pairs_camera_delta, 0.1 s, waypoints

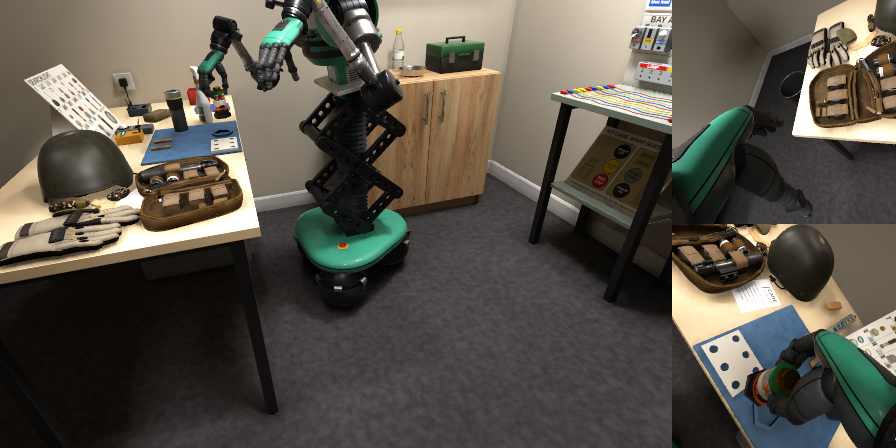R -413 -458 1369, 14 81 57, -73 47 -49, 32, tips 15 21 124, 24 69 125, 6 68 125, -10 43 56, -22 42 51. L -138 -351 955, 6 87 50, 61 -42 67, 96, tips 15 12 123, 21 -106 124, 4 -106 125, -12 -107 122, -28 -104 102. Base. Camera 1207, -5 -86 -51

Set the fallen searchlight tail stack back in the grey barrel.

R: position x=+1 y=-2 z=-1 rotation rx=-0.2 ry=-0.1 rz=+0.3 grip=-15 thumb thumb_x=+1 thumb_y=+15 thumb_z=-3 index index_x=-2 index_y=-9 index_z=-2 middle middle_x=+0 middle_y=-8 middle_z=-3 ring ring_x=+1 ring_y=-1 ring_z=+0 little little_x=+1 little_y=-1 little_z=+0 | L: position x=+1 y=+0 z=+0 rotation rx=+0.1 ry=+0.4 rz=+0.5 | base forward=+8 left=-13 turn_left=-2.2
